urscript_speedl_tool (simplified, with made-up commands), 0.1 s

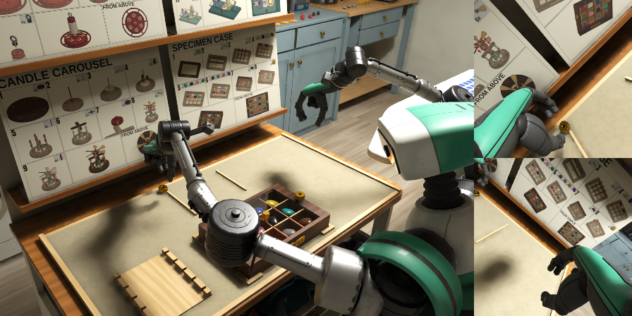R 221 522 1130, -2 100 1, -72 -2 69, 38, tips 15 20 124, 24 73 125, 7 73 125, -10 40 66, -22 40 59. L -193 629 1003, -5 100 7, 49 9 -86, 36, tips 15 -20 125, 24 -73 125, 8 -70 125, -10 -40 66, -21 -39 60. Base. Camera 709, 0 50 87, 100 -1 0

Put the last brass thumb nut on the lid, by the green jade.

right: speedl(in_tool([0.007, -0.045, -0.021, -0.04, -0.01, 0.00]), a=5)
right: rq_move(156)
right: set_thumb([0.000, 0.000, 0.000])
right: set_index([0.000, 0.000, 0.000])
right: set_middle([0.000, 0.000, 0.000])
right: set_ring([0.000, 0.000, 0.000])
right: set_little([0.000, 0.000, 0.000])
left: speedl(in_tool([0.000, 0.000, 0.000, 0.00, 0.00, 0.00]), a=5)
left: rq_move(146)
left: set_thumb([0.000, 0.000, 0.000])
left: set_index([0.000, 0.000, 0.000])
left: set_middle([-0.013, -0.004, -0.004])
left: set_ring([0.000, 0.000, 0.000])
left: set_little([0.000, 0.000, 0.000])
set_base([0.000, 0.000, 0.00])
